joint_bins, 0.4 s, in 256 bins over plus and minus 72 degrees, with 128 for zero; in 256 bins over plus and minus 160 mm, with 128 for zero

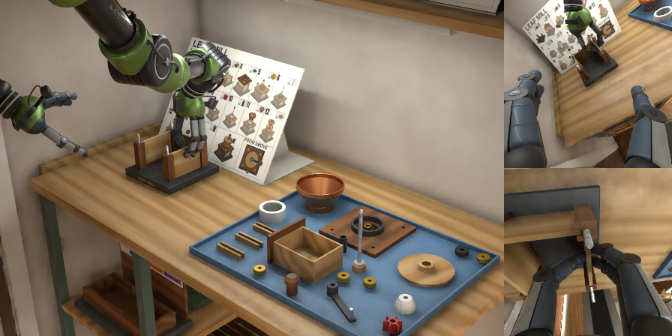R joints -23 37 41 37 -77 108, 565 56 80, -21 -11 -97, 3 -99 10, 0, tips 0 -9 144, 12 8 146, -12 8 146. L joints -12 -53 135 37 -50 24, 307 135 211, 88 -10 -46, -37 -76 -54, 126, tips 0 75 145, 12 -74 147, -12 -74 147. Torso joints 810. Base. Camera -570 -1291 880, 64 63 -44, 69 -72 -3

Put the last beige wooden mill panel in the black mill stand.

128 128 128 128 128 128 16 128 104 140 128 151 139 128 151 139 128 128 128 128 128 128 255 128 128 128 128 128 128 128 128 128 128 128 128 128
